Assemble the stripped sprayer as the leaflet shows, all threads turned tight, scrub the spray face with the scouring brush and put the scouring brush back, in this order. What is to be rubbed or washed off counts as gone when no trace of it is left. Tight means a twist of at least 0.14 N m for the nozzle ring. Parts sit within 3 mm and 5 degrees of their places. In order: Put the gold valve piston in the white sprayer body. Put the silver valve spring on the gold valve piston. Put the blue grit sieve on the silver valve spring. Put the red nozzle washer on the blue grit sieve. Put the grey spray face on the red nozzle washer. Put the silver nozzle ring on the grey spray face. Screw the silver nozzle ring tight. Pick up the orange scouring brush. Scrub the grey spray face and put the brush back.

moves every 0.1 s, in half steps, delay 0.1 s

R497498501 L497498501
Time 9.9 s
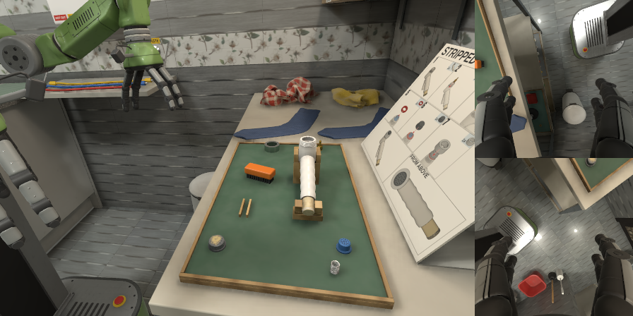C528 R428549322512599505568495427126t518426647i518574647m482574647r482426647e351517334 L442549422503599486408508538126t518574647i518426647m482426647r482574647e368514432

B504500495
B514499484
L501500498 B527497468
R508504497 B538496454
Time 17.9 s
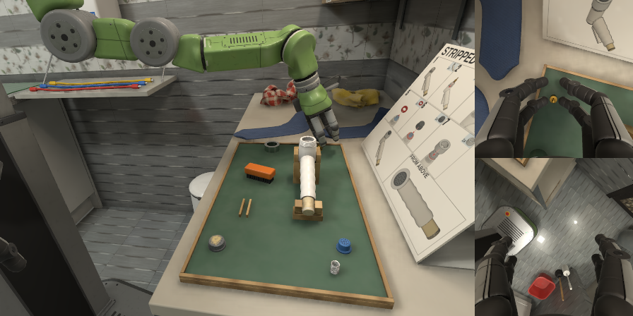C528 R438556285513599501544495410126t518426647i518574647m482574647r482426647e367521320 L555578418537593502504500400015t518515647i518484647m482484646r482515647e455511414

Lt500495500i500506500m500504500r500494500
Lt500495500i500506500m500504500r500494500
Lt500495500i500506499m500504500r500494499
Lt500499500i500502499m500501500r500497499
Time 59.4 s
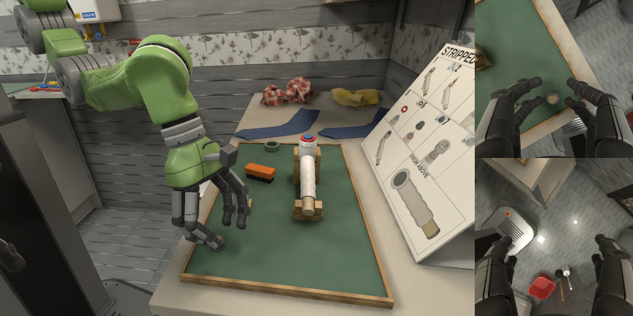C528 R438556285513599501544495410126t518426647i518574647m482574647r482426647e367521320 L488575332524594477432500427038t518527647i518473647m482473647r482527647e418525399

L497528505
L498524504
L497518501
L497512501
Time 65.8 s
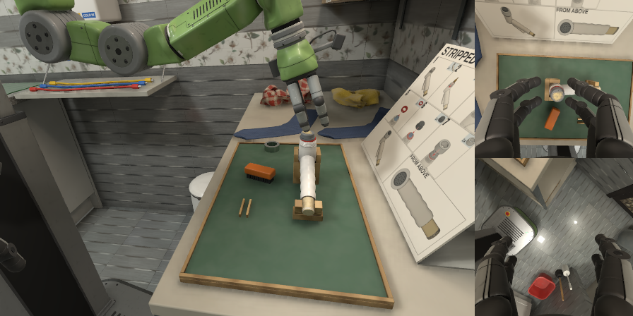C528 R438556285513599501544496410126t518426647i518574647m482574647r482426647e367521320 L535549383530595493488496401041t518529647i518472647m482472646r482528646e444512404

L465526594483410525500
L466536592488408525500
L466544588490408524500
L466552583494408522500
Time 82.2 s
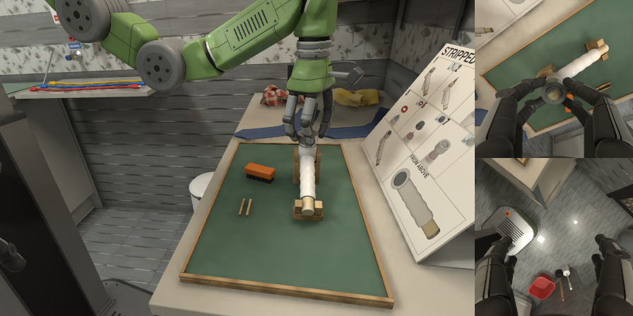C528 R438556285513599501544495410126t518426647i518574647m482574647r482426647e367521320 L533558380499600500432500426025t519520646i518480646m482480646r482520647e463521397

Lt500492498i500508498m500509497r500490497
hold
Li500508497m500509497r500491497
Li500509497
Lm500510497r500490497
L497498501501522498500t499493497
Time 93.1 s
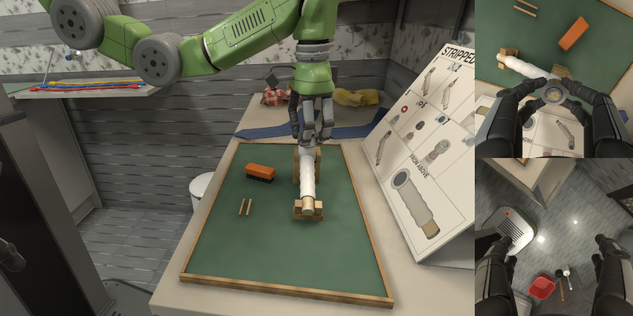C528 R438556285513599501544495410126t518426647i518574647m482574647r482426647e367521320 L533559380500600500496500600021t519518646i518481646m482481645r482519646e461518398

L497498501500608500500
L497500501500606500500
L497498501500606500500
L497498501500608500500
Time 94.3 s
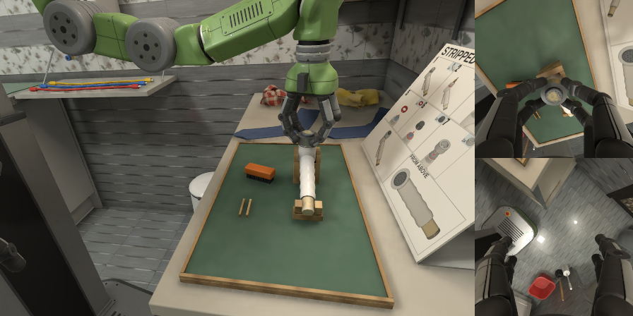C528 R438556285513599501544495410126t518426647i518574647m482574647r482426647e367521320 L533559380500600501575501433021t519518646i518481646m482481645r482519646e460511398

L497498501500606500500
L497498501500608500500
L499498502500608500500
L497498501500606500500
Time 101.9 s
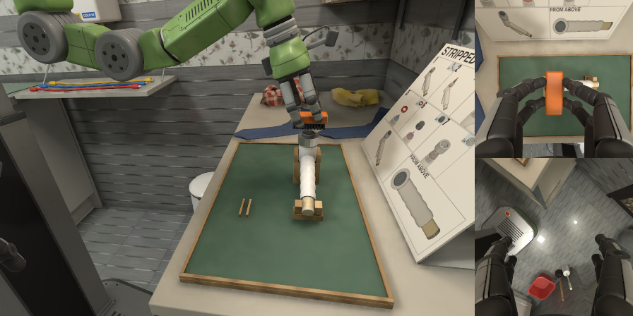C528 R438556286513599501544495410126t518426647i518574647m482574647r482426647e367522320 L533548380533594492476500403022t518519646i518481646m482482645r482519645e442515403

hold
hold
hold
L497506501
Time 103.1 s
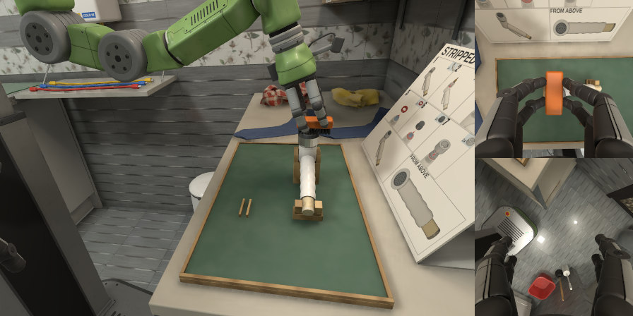C528 R438556285513599501544496410126t518426647i518574647m482574647r482426647e368522320 L535551380534594492476500403022t519519645i518481646m482482645r482519645e444515402

L461502507
L486502497
L516502490
L534502485
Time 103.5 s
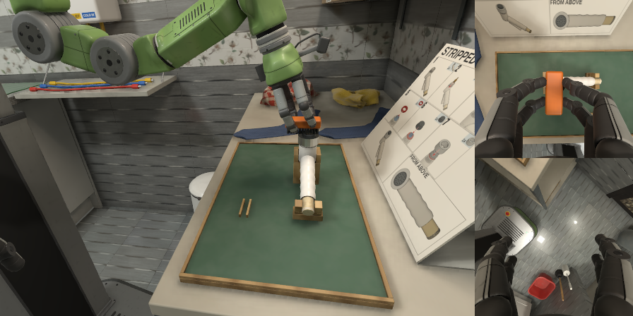C528 R438556286513599501544495410126t518426647i518574647m482574647r482426647e368522320 L531551381534594492476500403022t519519645i518481646m482482645r482519645e439517403

L531502486
L505502494
L477502502
L460502509
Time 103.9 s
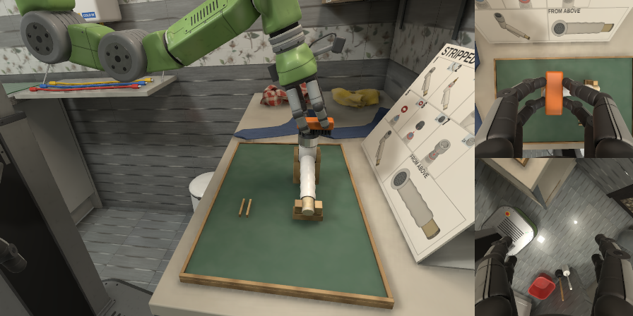C528 R438556285512599501544496410126t518426647i518574647m482574647r482426647e368522320 L535551378533594492476501403022t519519645i518481646m482482645r482519645e444515402

L461502512
L489502508
L520502501
L537502498
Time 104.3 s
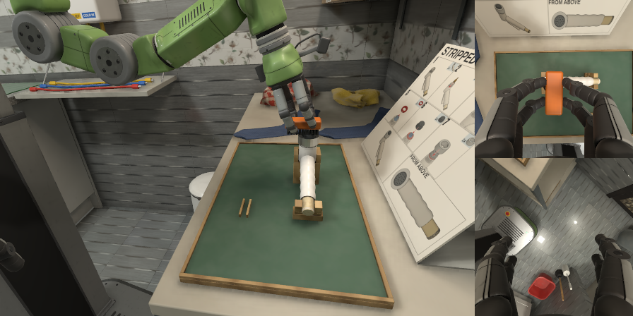C528 R438556286513599501544495410126t518426647i518574647m482574647r482426647e367522320 L531551380534594492476500403022t519519645i518481646m482482645r482519645e439517403

L534502499
L506502505
L477502511
L461502512
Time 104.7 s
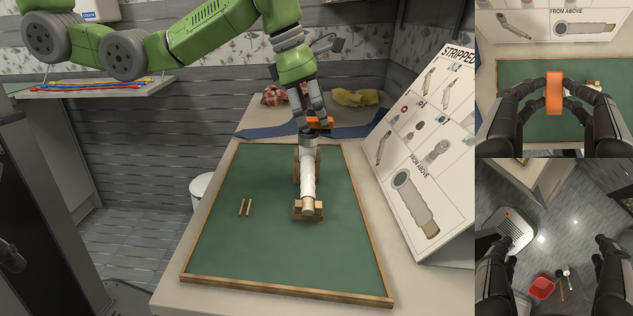C528 R438556285512599501544496410126t518426647i518574647m482574647r482426647e368522320 L535551380533594492476500403022t519519645i518481646m482482645r482519645e444515402

L461502507
L487502498
L513502491
L518502491
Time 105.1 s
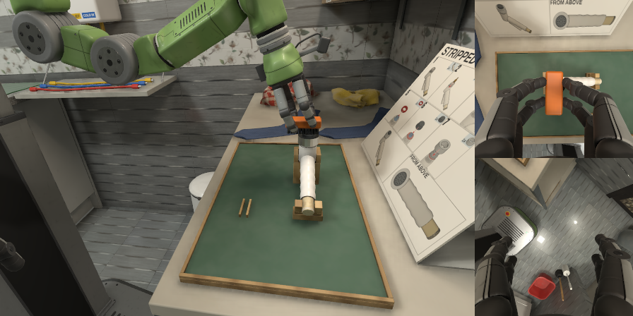C528 R438556286513599501544495410126t518426647i518574647m482574647r482426647e368522320 L531551381534594492476500403022t519519645i518481646m482482645r482519645e439517403

hold
hold
hold
L489486504500502500500
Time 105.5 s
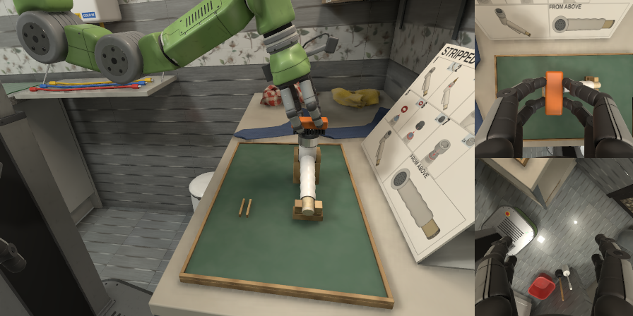C528 R438556285513599501544496410126t518426647i518574647m482574647r482426647e368522320 L533551380533594492476500403022t519519645i518481646m482482645r482519645e441516403

L477470506500504500500
L451470514500510500500
L426486519500516500500
L416516521500520500500
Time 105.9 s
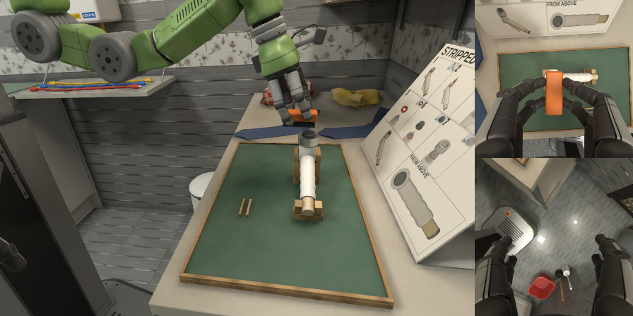C528 R438556285512599501544496410126t518426647i518574647m482574647r482426647e368522320 L526547381533594490471500404022t518519645i518481646m482482645r482519645e437516404

L420542523500522500500
L437568520499522502500
L454584513499522502500
L470592507501520503500
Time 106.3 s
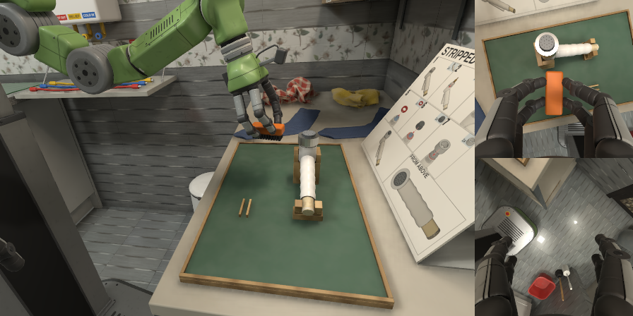C528 R438556286513599501544495410126t518426647i518574647m482574647r482426647e368522320 L511557385531594485456500410022t518519645i518481646m482482645r482519645e422522408

L479590505502518501500
L489580504500514500500
L492566503
L495546502
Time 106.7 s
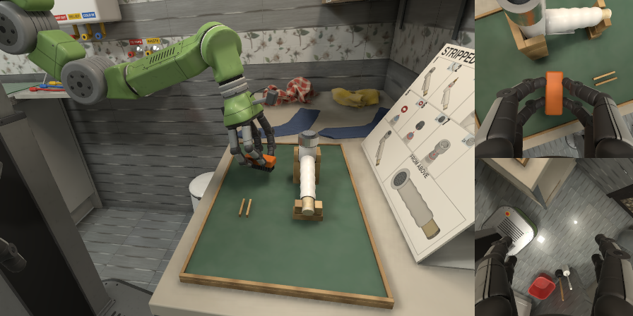C528 R438556285513599501544496410126t518426647i518574647m482574647r482426647e368522320 L508575386528594482446500416022t518519645i518481646m482482645r482519645e415528410

L497532501
hold
L498504499
hold
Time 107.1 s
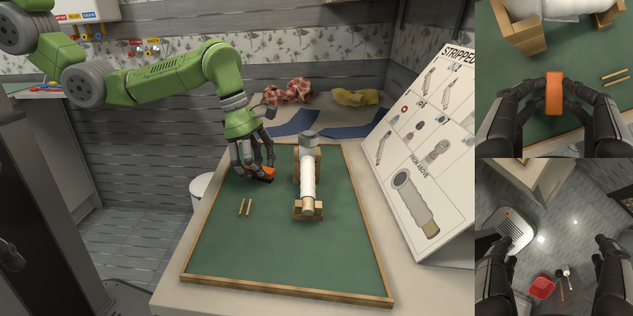C528 R438556285513599501544495410126t518426647i518574647m482574647r482426647e368522320 L508581386528594482446500416022t518519645i518481646m482482645r482519645e414530410

hold
Lt500484494i500523491m500522492r500478491
L499498502t500494498i500508498m500508498r500492498
Lt500501500i500499500m500499500r500501500
Lt500501500r500501500
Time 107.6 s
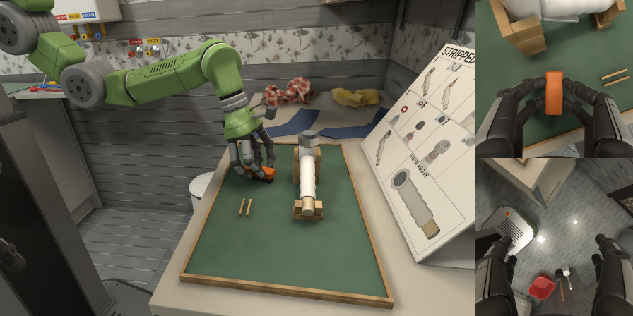C528 R438556285513599501544495410126t518426647i518574647m482574647r482426647e368522320 L508581386529594482446500416023t518519646i518481646m482481646r482520645e414530410

Lt500502500i500499500m500499500r500501500
Lt500502500i500498500m500498500r500502500
Lt500506500i500493500m500494500r500505500
Lt500506500i500492500m500493500r500507500
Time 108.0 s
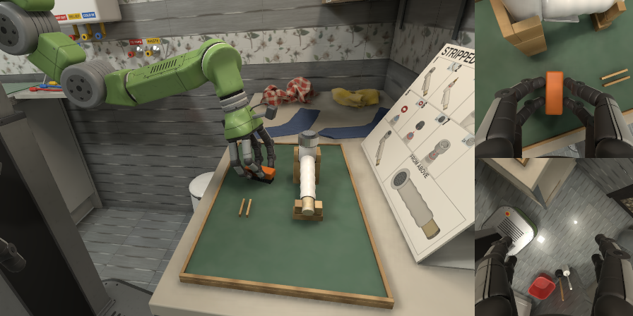C528 R438556285513599501544495410126t518426647i518574647m482574647r482426647e368522320 L508581386529594482446500416029t518523646i518478646m482478646r482523646e414530410

Li500494500
Lt500502501m500496501r500503501
L497496501
L497480501
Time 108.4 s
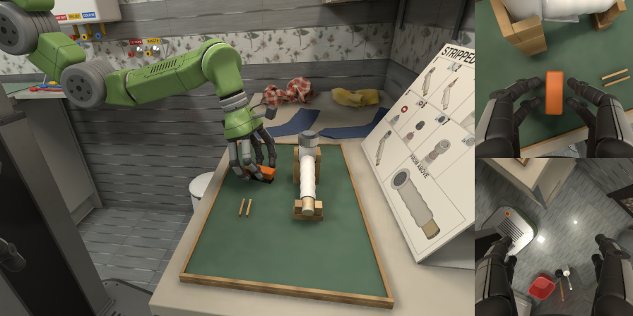C528 R438556285513599501544495410126t518426647i518574647m482574647r482426647e368522320 L508581386529594482446500416041t518528646i518471646m482472646r482529646e414530410

L497458501
Re500502500 L497434501e504476500
L495422502
L493422501
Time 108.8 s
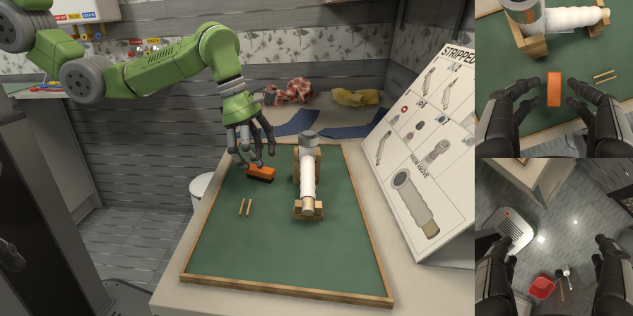C528 R438556285513599501544495410126t518426647i518574647m482574647r482426647e368522320 L507571386529594482446500416041t518528647i518471646m482471647r482529647e414528410

L493430501
L493444501
L495460502
L497478501
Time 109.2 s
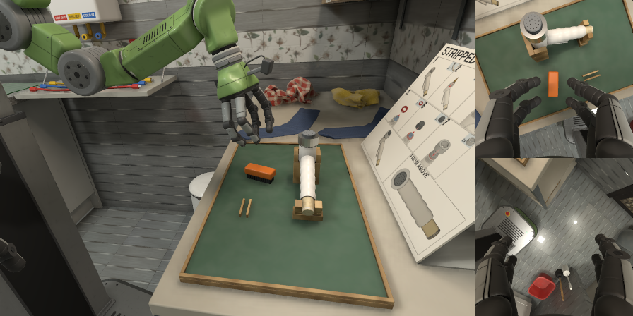C528 R438556285513599501544496410126t518426647i518574647m482574647r482426647e368522320 L506558387529594482446500416041t518528647i518471646m482471647r482529647e416523410

L497492501
hold
hold
hold
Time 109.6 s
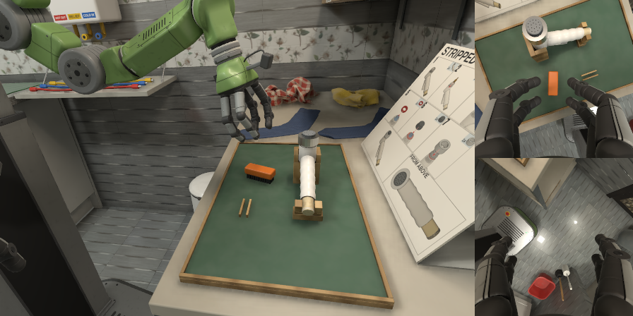C528 R438556285513599501544495410126t518426647i518574647m482574647r482426647e368522320 L506556387529594482446500416041t518528647i518471646m482471647r482529647e416522410

hold
hold
hold
hold
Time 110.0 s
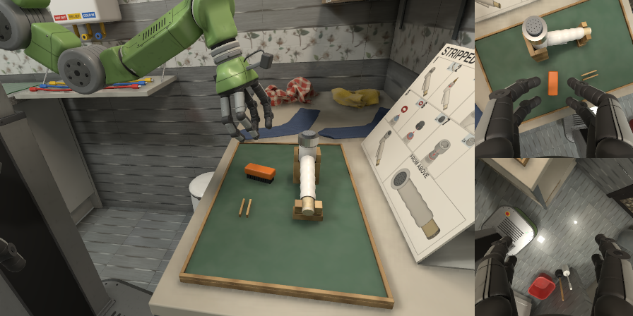C528 R438556285513599501544495410126t518426647i518574647m482574647r482426647e368522320 L506556387529594482446500416041t518528647i518471646m482471647r482529647e416522410

hold
hold
hold
hold
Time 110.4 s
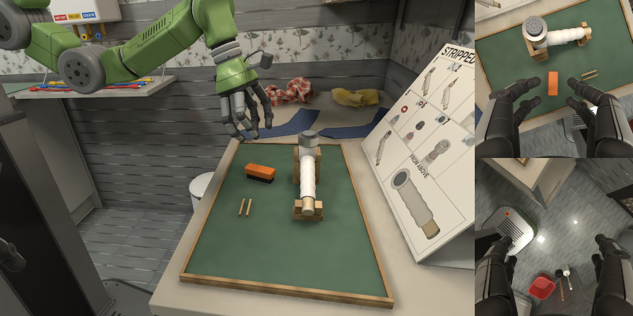C528 R438556285513599501544495410126t518426647i518574647m482574647r482426647e368522320 L506556387529594482446500416041t518528647i518471646m482471647r482529647e416522410

done
